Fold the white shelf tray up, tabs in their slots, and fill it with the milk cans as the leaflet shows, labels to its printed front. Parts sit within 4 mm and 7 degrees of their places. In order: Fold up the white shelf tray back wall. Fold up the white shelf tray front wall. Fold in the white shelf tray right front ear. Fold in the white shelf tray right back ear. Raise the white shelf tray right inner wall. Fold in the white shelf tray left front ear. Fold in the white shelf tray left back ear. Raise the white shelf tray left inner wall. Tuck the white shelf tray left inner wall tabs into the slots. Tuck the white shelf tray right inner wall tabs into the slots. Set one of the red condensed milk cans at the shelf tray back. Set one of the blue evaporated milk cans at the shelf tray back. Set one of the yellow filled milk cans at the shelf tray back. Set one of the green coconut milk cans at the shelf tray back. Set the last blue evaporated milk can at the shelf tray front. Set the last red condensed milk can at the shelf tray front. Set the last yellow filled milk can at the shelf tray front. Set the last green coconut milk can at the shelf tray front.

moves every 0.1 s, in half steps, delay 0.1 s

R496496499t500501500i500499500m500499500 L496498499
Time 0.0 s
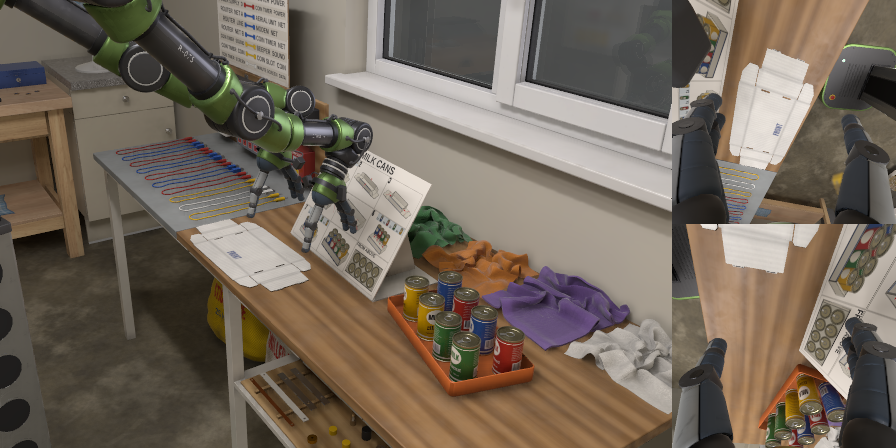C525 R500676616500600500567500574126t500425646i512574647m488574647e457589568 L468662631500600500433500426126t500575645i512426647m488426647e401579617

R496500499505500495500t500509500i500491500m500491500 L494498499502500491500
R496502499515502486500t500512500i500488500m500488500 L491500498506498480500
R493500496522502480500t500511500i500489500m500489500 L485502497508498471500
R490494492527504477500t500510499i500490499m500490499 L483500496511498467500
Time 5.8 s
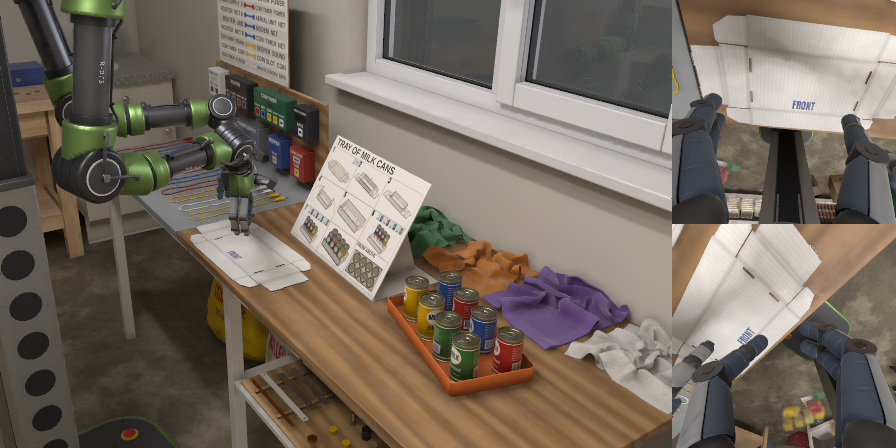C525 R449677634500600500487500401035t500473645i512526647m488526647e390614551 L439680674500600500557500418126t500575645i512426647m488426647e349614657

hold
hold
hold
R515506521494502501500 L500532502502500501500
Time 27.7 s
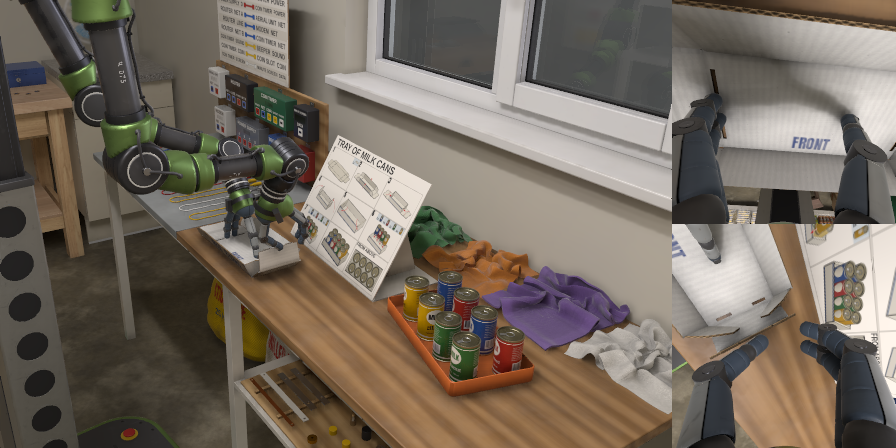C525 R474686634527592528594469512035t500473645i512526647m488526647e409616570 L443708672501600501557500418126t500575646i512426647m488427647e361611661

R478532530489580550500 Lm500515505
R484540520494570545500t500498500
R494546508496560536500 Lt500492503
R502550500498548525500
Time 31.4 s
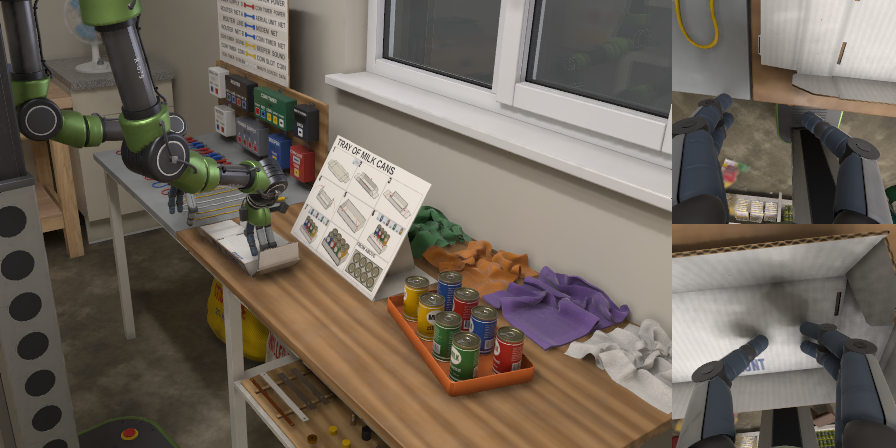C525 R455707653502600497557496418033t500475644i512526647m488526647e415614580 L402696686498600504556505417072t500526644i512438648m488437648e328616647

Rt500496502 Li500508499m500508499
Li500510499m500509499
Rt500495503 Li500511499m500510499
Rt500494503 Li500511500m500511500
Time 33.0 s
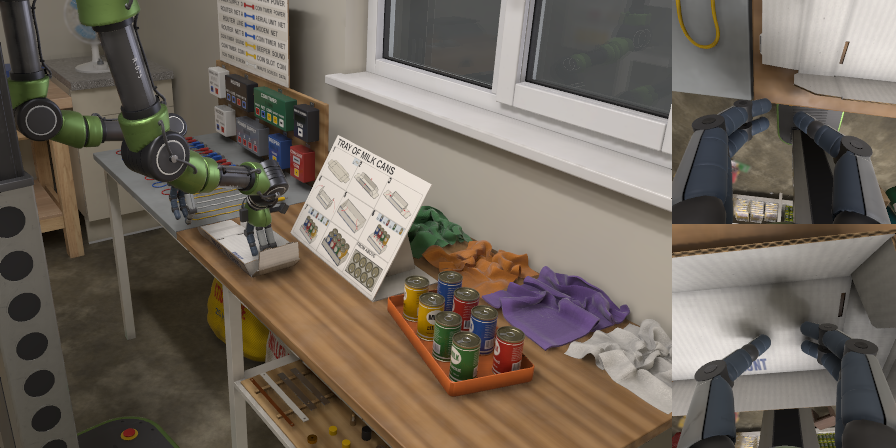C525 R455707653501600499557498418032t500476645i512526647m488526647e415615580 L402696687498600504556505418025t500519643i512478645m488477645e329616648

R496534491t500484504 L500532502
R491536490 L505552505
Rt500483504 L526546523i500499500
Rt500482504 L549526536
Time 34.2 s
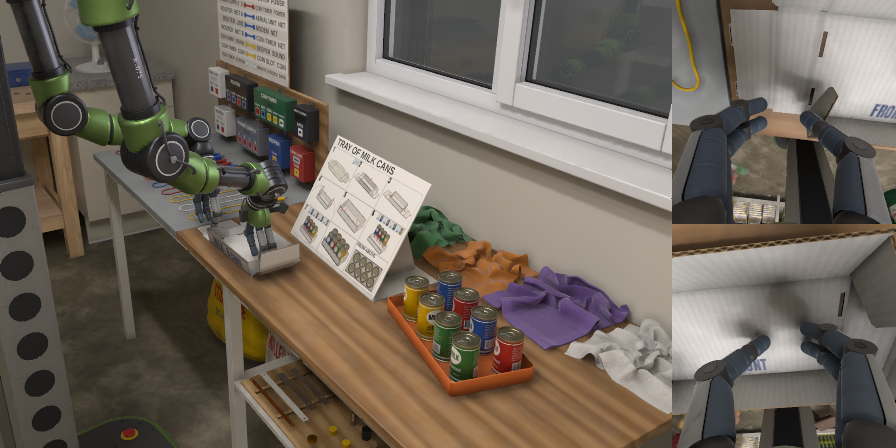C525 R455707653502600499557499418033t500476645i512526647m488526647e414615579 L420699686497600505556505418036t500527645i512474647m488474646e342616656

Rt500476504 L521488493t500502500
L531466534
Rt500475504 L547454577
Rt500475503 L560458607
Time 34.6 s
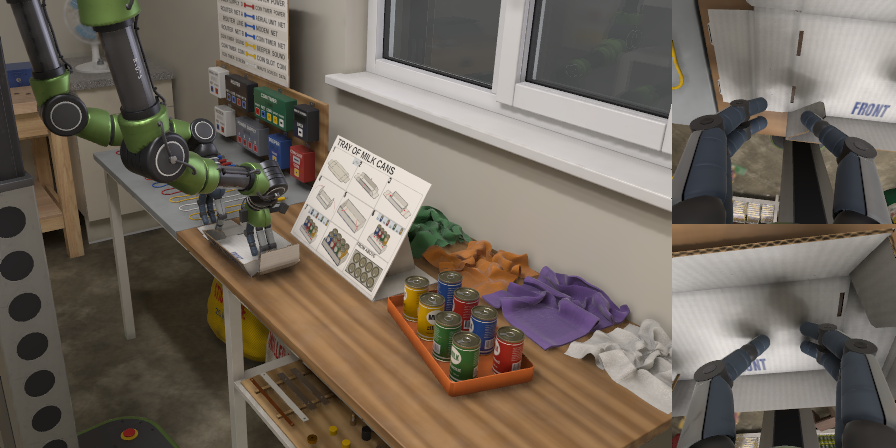C525 R455707653502600500557499418033t500476645i512526647m488525647e414615579 L424696686498600505556505418037t500528645i512474647m488474646e345615658

Rt500474503 L569472626t500499500
L569490628t500499500
Rt500474503 L572512613
Rt500474503 L572528594
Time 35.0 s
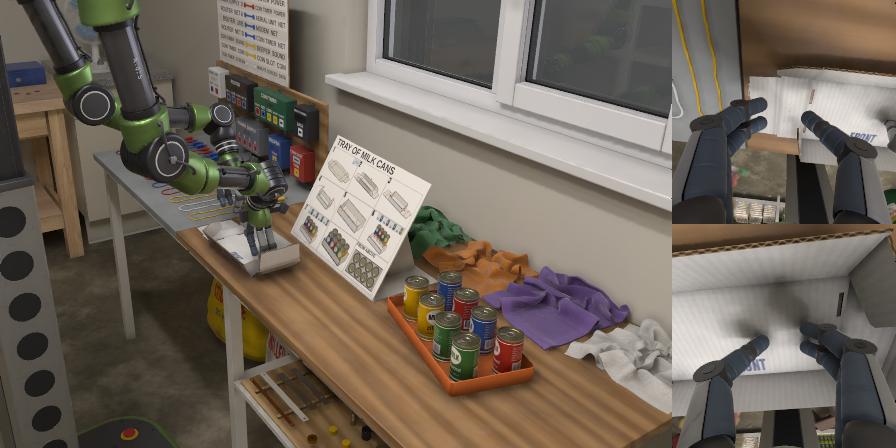C525 R455707653502600500556499417033t500475645i512525647m488525646e414615579 L435692705497600504556505418037t500528645i512474647m488474646e362609672

Ri500501500m500502501 L559540566
Rt500473503 L536546539
L516552517
Rm500503501 L499548502
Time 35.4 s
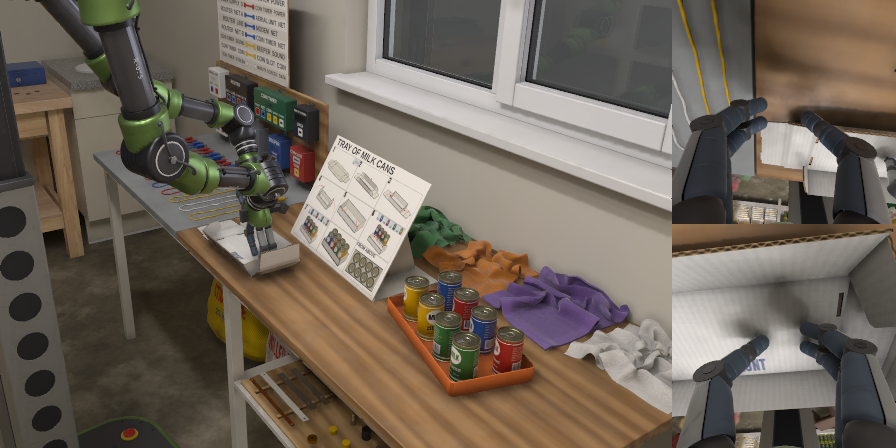C525 R455707653502600500556499418033t500475645i512526647m488525647e414615579 L444699715497600504556505418037t500528645i512474647m488474647e378597684

L479532489
Rt500473503 L464518478
L453506468
Rt500472503m500504501 L458490463
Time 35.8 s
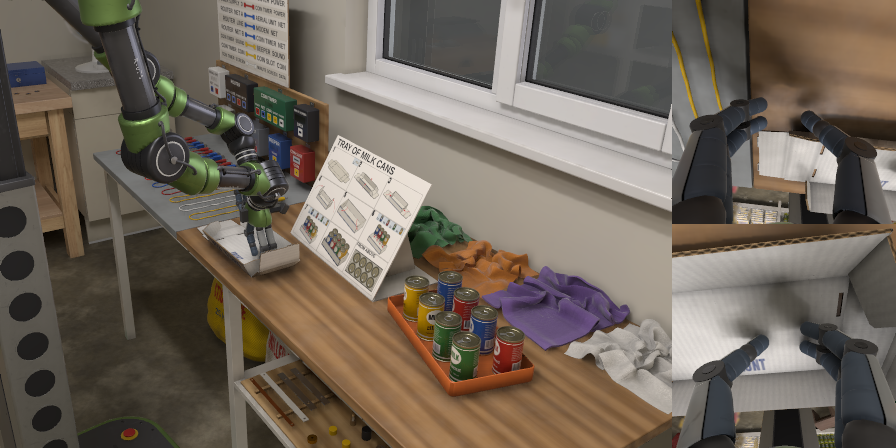C525 R455707653502600500557499418034t500475645i512526647m488525647e414615579 L441704713497600504556505418037t500528645i512474647m488474647e373601681

L467480454
L479478445
Rt500472502m500505501 L496480441
Rt500471502 L513488443
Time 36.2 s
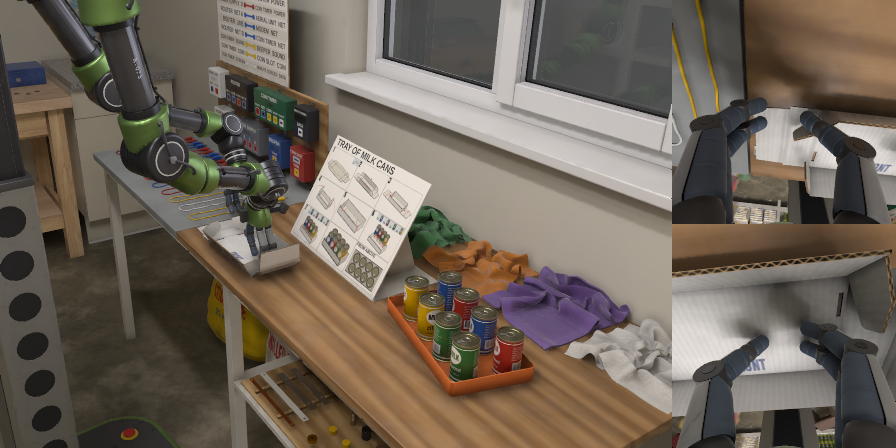C525 R455707653502600500556499417034t500475645i512526647m488525647e414615579 L436700706498600505556505418035t500526645i512474647m488474646e363608672

L527498448t500502500
L538506460
Rm500506501 L534506471498504500500t500503501
L508488484498520500500
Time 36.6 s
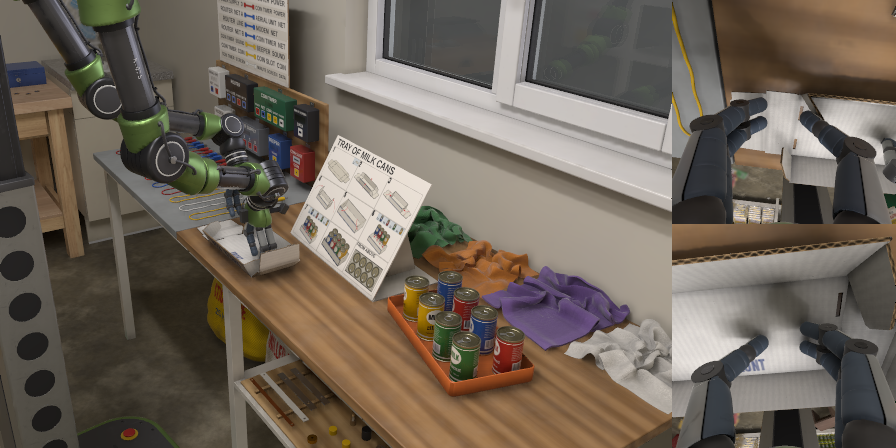C525 R455707653502600499556498417034t500474645i512526646m488525646e414615579 L440700697497600505556505418036t500527645i512474647m488474647e364608669

Rt500472503m500506501 L476466495502544501500
L455452511511578504500
Rt500473503 L447450527522606505500
Rm500505501 L440468549532622505500t500499500
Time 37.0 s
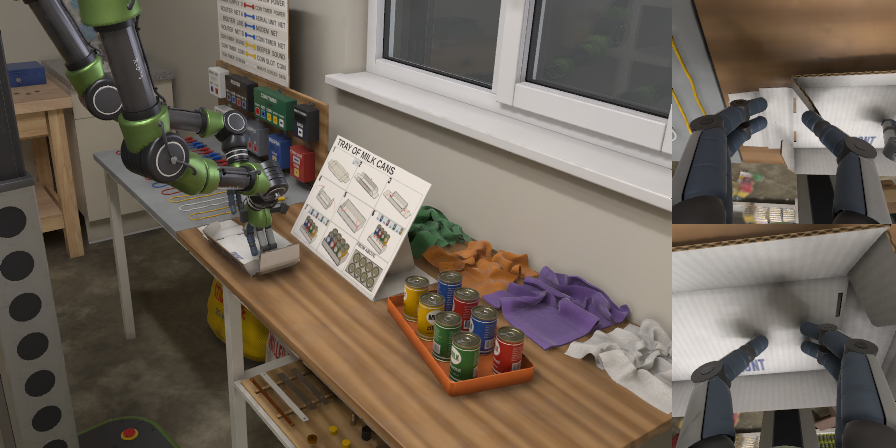C525 R455707653502600499556498417035t500474645i512526646m488526646e414615579 L437694696498600509530509405038t500529646i512474647m488474647e361610667

L435492565537630500500
L433522571537632493500
L435542571534632488500
L448558558528630487500
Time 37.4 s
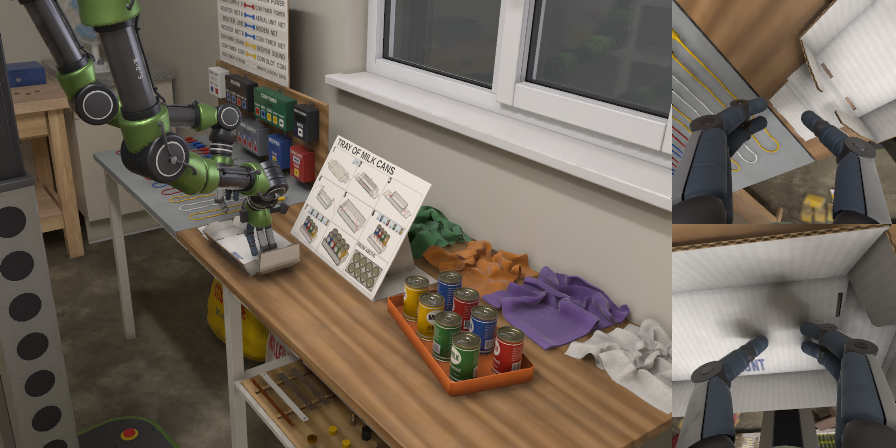C525 R455707653502600499556498417035t500474645i512526646m488527646e414615579 L427693707514596526461530413037t500528646i512474647m488474647e354613664

Rt500474503 L465562541518618490500
L481546523511582493500
L490526511
L497510505502516500500
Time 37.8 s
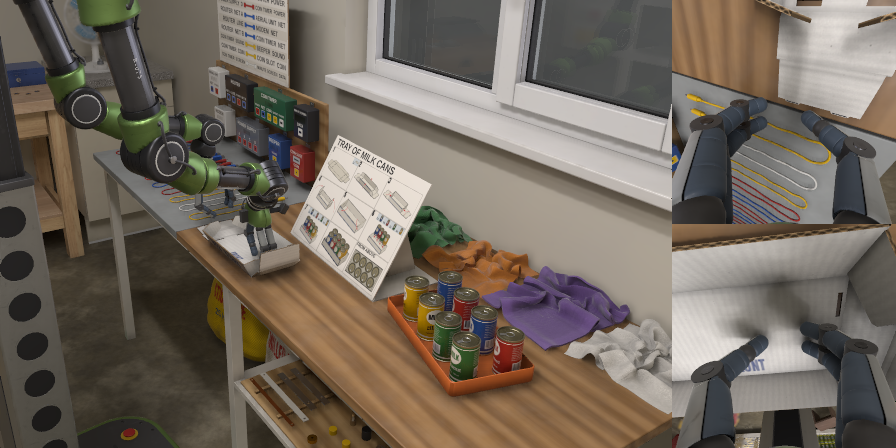C525 R455707653502600499556498417035t500474645i512526646m488527646e414615579 L421701713535591520422541453037t500528646i512474647m488474647e350614663

Rm500503502
hold
hold
Rt500475503 L502512501
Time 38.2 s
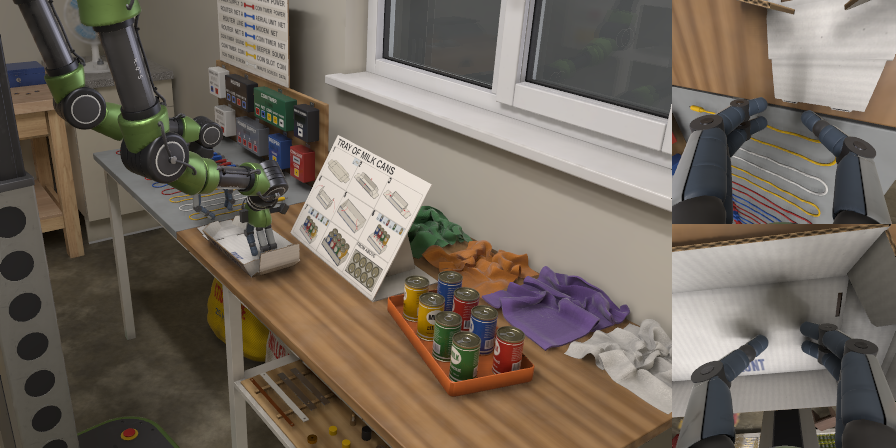C525 R455707653502600499556498417035t500474645i512526647m488527647e414615579 L421702713536591520420541456037t500528646i512474647m488474647e350614663

L504526499
L505528495
L510520489
L510504489
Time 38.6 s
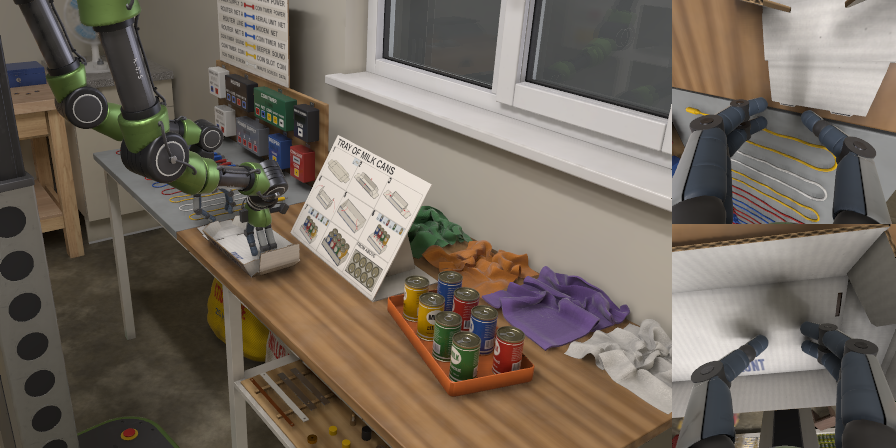C525 R455707653502600499556498417035t500474645i512526647m488527647e414615579 L422705712536591520420541456036t500527646i512474647m488474647e351613664

Rt500476503m500503501 L506494492t500501500
L502492500
Rm500502501 L495494505
Rt500475504 L494502508
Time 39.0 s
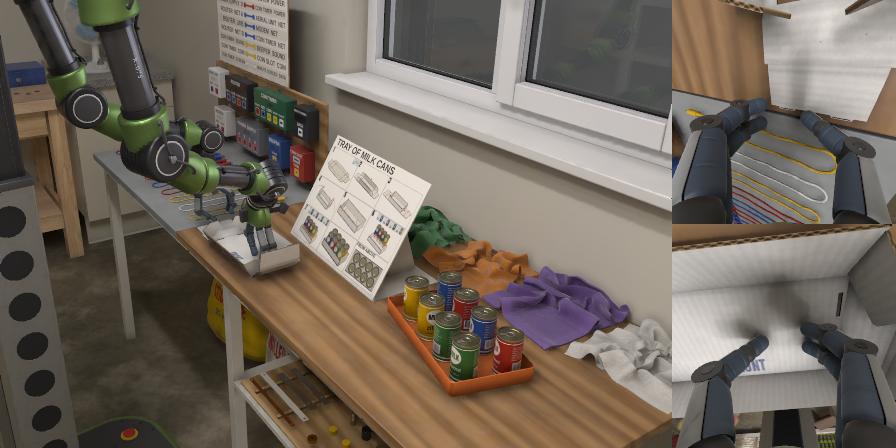C525 R455707653502600498556497417035t500474644i512526647m488527647e414615579 L422704712536591520420541457036t500527646i512474647m488474647e351613663

Rm500501501 L496512507
Rt500476504 L502516500
L509512494
L508494492495500497500
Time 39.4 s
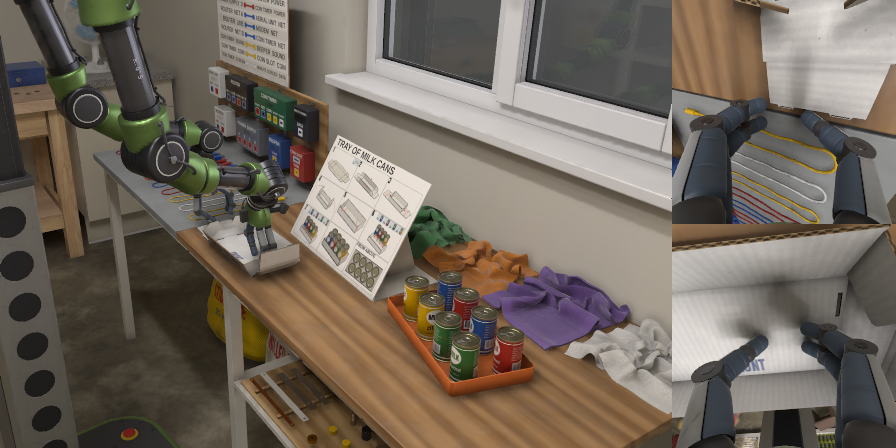C525 R455707653502600499556498417035t500474645i512526647m488527647e414615579 L422705712536591520420541456036t500527645i512474647m488474647e351613664

Rm500501501 L505474495488500493500
L505460495480500486500
Rm500500501 L504456493475500483500
Rm500499501 L509456488473500482500t500501500
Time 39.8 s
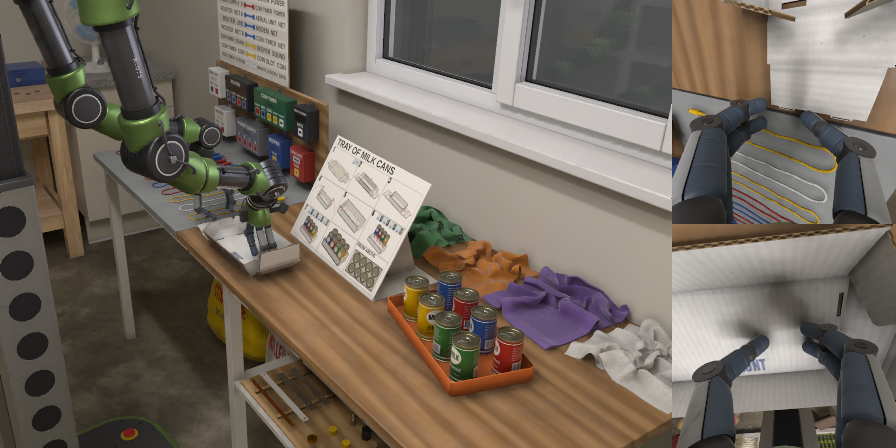C525 R455707653502600499556498417035t500475645i512526647m488528647e414615579 L422701712540591514422542454036t500527646i512474647m488474647e349614663

L514458480473500482500
Rm500499501 L519456475478500487500
L523456468
Rt500475503m500499500 L528460461491480498500t500502500
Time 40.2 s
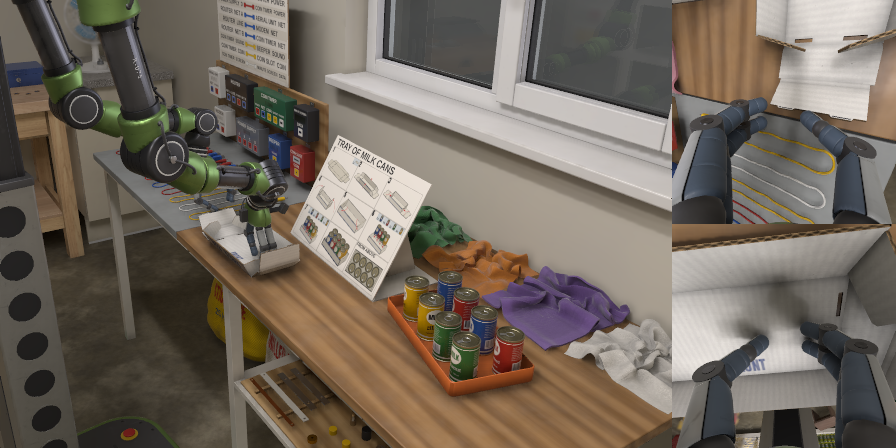C525 R455707653502600499556498417035t500474645i512526647m488527647e414615579 L424693709548588503425542449036t500527645i512474647m488474647e347614663

L528464452493450504500
Rm500498500 L527472450489422513500
L525480451482408521500
L526494455471406527500t500502501
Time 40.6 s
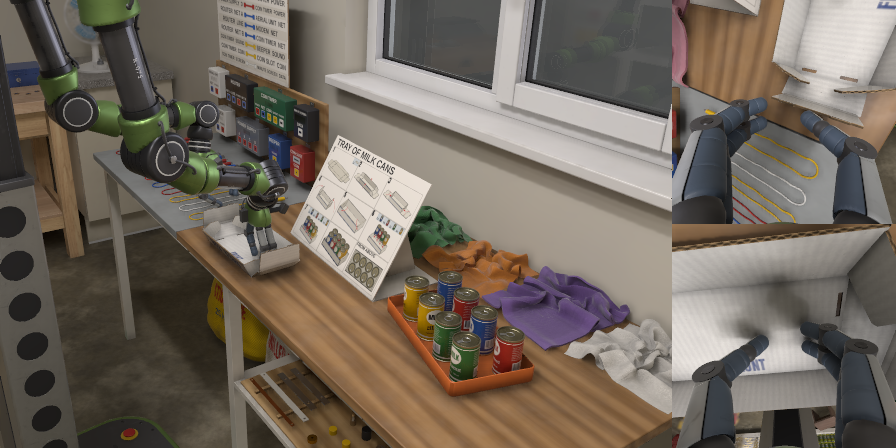C525 R455707653502600499556498417035t500474645i512526647m488527647e414615579 L428687701543590512442537428036t500527645i512474647m488474647e346615659

L526512461464410529500
L521528468457418529500
L515538476458426524500
Rm500498500 L507544488463436519500
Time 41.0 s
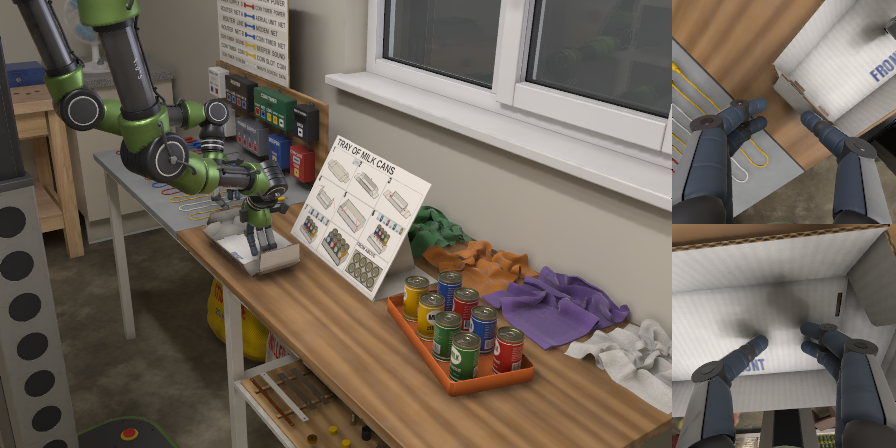C525 R455707653502600499556498417035t500474645i512526647m488526647e414615579 L432689694521597509482513403036t500527645i512474647m488474647e353613663

L500550500474446512500t500502501
L500550502483462508500
L503550495493478504500
L508542490t500504501
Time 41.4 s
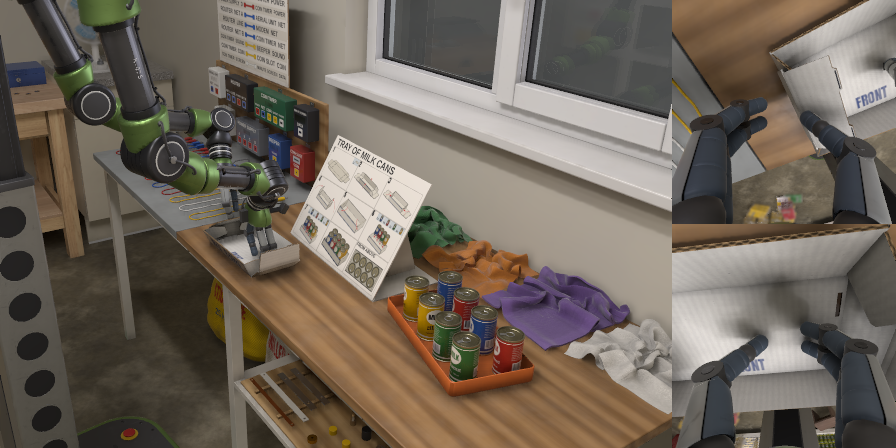C525 R455707653502600499556498417035t500474645i512526647m488526647e415615579 L432696693513599499510498401035t500526645i512474647m488474647e357611667

L507536488
L501522498500496502500
L493502512497492503500
L475488535491482504500t500508503
